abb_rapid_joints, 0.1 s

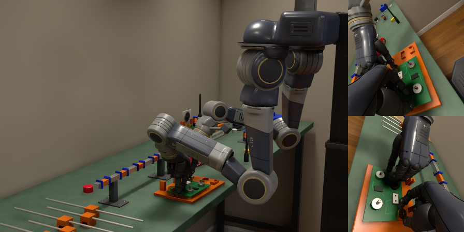R joints 41 23 -85 105 29 -69 -9, 375 27 38, 0 0 -100, 52 86 0, 0, tips 4 38 124, 27 57 125, 7 45 70, -10 42 62, -21 40 56. L joints 43 3 -37 107 41 -105 -77, 347 128 36, 1 -1 -100, -12 99 -1, 4, tips 15 -33 124, 15 -60 125, 6 -44 74, -10 -40 66, -21 -39 60. Torso joints 620. Base. Camera -312 1389 533, 47 -86 -19, -88 -48 1
T_ROB_R: MoveAbsJ [40.9,22.9,-84.6,105.3,29.4,-69.5,-9.0], vmax, fine, tool0;
T_ROB_R: g_MoveTo 0.0;
T_ROB_R: Set_thumb [3.7,37.5,124.2];
T_ROB_R: Set_index [26.9,56.9,125.2];
T_ROB_R: Set_middle [6.6,44.5,69.8];
T_ROB_R: Set_ring [-9.8,41.9,62.1];
T_ROB_R: Set_little [-21.3,40.3,56.2];
T_ROB_L: MoveAbsJ [42.6,3.4,-36.7,107.3,41.2,-104.6,-76.5], vmax, fine, tool0;
T_ROB_L: g_MoveTo 3.6;
T_ROB_L: Set_thumb [15.2,-33.4,124.0];
T_ROB_L: Set_index [15.5,-60.4,125.3];
T_ROB_L: Set_middle [6.4,-43.7,73.9];
T_ROB_L: Set_ring [-9.8,-39.8,66.4];
T_ROB_L: Set_little [-21.2,-38.8,59.7];
Set_torso [620.4];
Set_base [0.0,0.0,0.0];

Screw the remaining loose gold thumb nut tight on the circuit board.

T_ROB_R: MoveAbsJ [40.6,23.1,-84.4,105.3,29.7,-69.7,-8.9], vmax, fine, tool0;
T_ROB_R: Set_thumb [14.7,43.5,123.2];
T_ROB_R: Set_index [21.9,47.0,121.2];
T_ROB_R: Set_middle [6.6,44.4,69.8];
T_ROB_R: Set_ring [-9.8,41.9,61.1];
T_ROB_R: Set_little [-21.0,40.3,56.4];
T_ROB_L: MoveAbsJ [42.8,2.7,-36.6,105.7,39.9,-103.4,-78.1], vmax, fine, tool0;
T_ROB_L: g_MoveTo 10.3;
T_ROB_L: Set_thumb [13.2,-29.6,126.0];
T_ROB_L: Set_index [14.5,-65.6,127.2];
T_ROB_L: Set_middle [6.3,-43.7,73.9];
T_ROB_L: Set_ring [-9.8,-39.8,66.5];
T_ROB_L: Set_little [-21.0,-38.8,59.0];
Set_torso [619.4];
